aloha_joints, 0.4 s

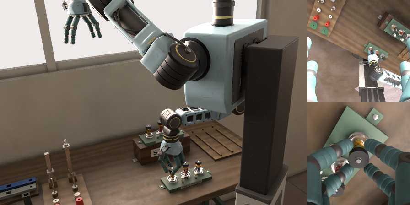R joints 2 8 -61 100 5 -94 56, 244 18 79, 1 0 -100, 100 10 1, 13, tips 19 -15 131, 19 15 131, -19 15 131, -19 -15 131. L joints 131 5 -128 43 -40 101 -62, 559 116 606, 0 0 -100, 0 -100 0, 112, tips 19 66 131, 19 -66 131, -19 -66 131, -19 66 131. Torso joints 832. Base. Camera -323 847 777, 57 -73 -37, -80 -59 -5
[2.287, 0.090, -2.242, 0.745, -0.694, 1.766, -1.080, 1.00, 0.019, 0.066, 0.131, 0.019, -0.066, 0.131, -0.019, -0.066, 0.131, -0.019, 0.066, 0.131, 0.038, 0.142, -1.071, 1.749, 0.095, -1.636, 0.982, 0.12, 0.019, -0.015, 0.131, 0.019, 0.015, 0.131, -0.019, 0.015, 0.131, -0.019, -0.015, 0.131, 0.832, 0.000, 0.000, 0.000]

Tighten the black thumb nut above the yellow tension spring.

[2.288, 0.090, -2.242, 0.745, -0.694, 1.767, -1.080, 1.00, 0.019, 0.066, 0.131, 0.019, -0.066, 0.131, -0.019, -0.066, 0.131, -0.019, 0.066, 0.131, 0.306, 0.246, -1.331, 1.751, 0.349, -1.584, 0.093, 0.12, 0.019, -0.015, 0.131, 0.019, 0.015, 0.131, -0.019, 0.015, 0.131, -0.019, -0.015, 0.131, 0.832, 0.000, 0.000, 0.000]
